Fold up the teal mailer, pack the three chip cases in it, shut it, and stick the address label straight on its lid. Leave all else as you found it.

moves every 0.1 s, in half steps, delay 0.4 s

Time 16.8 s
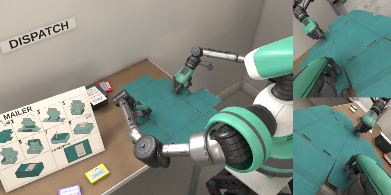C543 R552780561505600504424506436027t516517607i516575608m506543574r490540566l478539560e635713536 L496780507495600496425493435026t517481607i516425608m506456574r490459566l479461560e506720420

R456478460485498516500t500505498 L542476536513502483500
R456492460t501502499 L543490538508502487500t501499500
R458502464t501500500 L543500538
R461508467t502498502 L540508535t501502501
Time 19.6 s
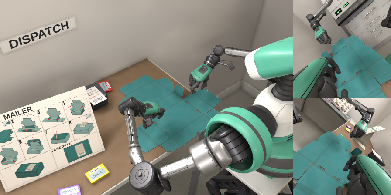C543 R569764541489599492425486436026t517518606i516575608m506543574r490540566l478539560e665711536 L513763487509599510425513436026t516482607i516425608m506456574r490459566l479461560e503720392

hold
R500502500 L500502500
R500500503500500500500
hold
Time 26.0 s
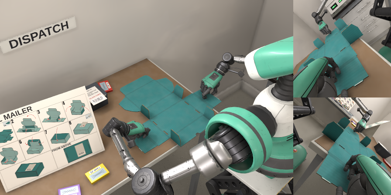C543 R584783553490599491424486436026t517518606i516575608m506543574r490540566l478539560e672714533 L495782478508599507424511435027t516483607i516425608m506456574r490459566l479461560e505723389

R492480493509500488500t499503498 L508478507491500512500t500496498
R490474490t499504498 L512472509
R485466486496500505500e502486506 L515466511504502495500t499495497
R481460481491500512500t499505497 L521460515507502490500
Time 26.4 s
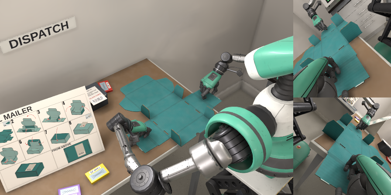C543 R584782553496600497424495435028t517516608i516575607m506543574r490540566l478539560e672713534 L495781478501600501424501435028t516484608i516425608m506456574r490459566l479461560e504721389

R475460476489500513500t499506497 L528458522512500486500t499494497
R469464471488498511500 L533462525514500485500t499494496
R462472466490498510500t499505498 L540472530513502483500t499493497
R458482464492500509500t499505498 L543482535511502485500
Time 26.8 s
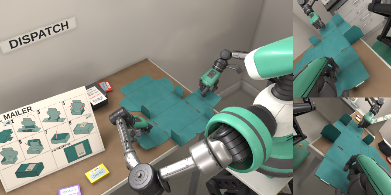C543 R583776552499600499423498436029t517516608i516575608m506543574r490540566l478539560e672710535 L496775479498600498424497435029t517484608i516425608m506456574r490459566l479461560e503719390

R456492463492500506500 L544492537506500488500
R457496465 L542500536t501500500
R462500468t499500500 L538508532t500502501
R468502474t499499501 L532508526t500503501
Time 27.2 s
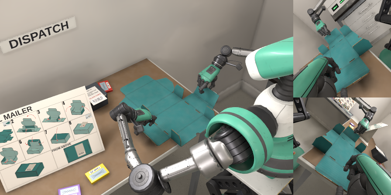C543 R577767547491599494424489436024t516520605i516575608m506543574r490540566l478539560e672709535 L502766484507600507424510436023t516478605i516425608m506456574r490459566l479461560e503719390

R482484486t499498501 L518490514t500504502
R494462499 L507468500501500502500t500504502
R483446515502500496500t500499501 L517448483504500505500
R462442526502500493500t500499501 L539444472503500510500
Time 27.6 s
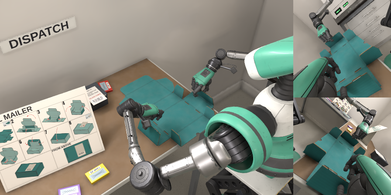C543 R569767540489599491424486436023t516522605i516575608m506543574r490540566l478539560e668712535 L511766491511599509425514436021t517477604i516425608m506456574r490459566l479461560e504722394

R442456535503498488500t501499501e420484519 L556458464503500515500e490472453
R429476542504498485500t501499500e400484516 L568476460504498519500
R421490545505500484500e387484508 L574492458504498522500
R426498542507500485500e390484499 L572500460504498522500
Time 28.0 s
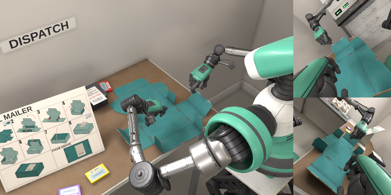C543 R565759541491599491424487436024t515520606i516575608m506543574r490540566l478539560e666710537 L514759490508599510424512436026t516481606i516425608m506456574r490459566l479461560e503720393

R455500526504500492500e430488496 L547500476
R486502508502500496500 L518500491501500504500
R501502502
hold
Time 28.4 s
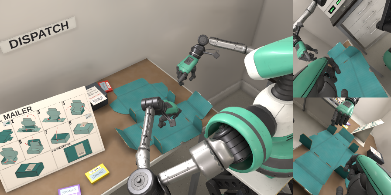C543 R552755548500600493424495435025t516519606i516575608m506543574r490540566l478539560e645707540 L527754483495599512424504435026t516482606i516425608m506456574r490459566l479461560e502715382

hold
hold
Lt500500501i500499502
Lt501504508i500493510m500499511r499500503l500501501
